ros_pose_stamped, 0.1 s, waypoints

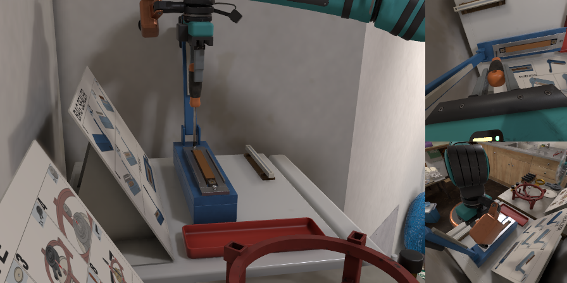R 646 -433 249, -1 -4 -100, 10 99 -4, 31. Camera 975 570 429, -33 -89 -31, -94 34 2
pose: {position: {x: 0.6460, y: -0.4328, z: 0.2491}, orientation: {x: -0.050, y: -0.999, z: 0.020, w: 0.002}}
gripper: {position: 0.0309}

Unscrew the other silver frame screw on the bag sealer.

pose: {position: {x: 0.6472, y: -0.4354, z: 0.2471}, orientation: {x: 0.462, y: -0.887, z: 0.015, w: 0.011}}
gripper: {position: 0.0216}
